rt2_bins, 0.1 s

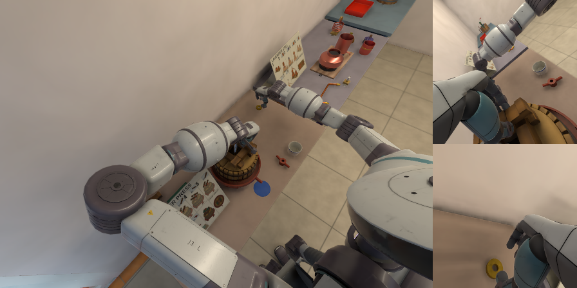R 851 -558 58, 5 -1 -100, 94 -35 5, 33, tips 23 21 138, 23 95 140, 8 54 93. L 585 -141 288, 14 3 -99, -18 98 1, 24, tips 22 -36 153, 30 -80 154, 6 -81 155. Base. Camera 244 264 1104, 44 -30 -85, -64 -77 -6

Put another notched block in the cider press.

0 128 128 128 128 128 128 183 128 128 128 128 128 128 128 128 128 129 129 127 128 127 129 236 129 129 129 128 128 128 128 128 128 128 128 128
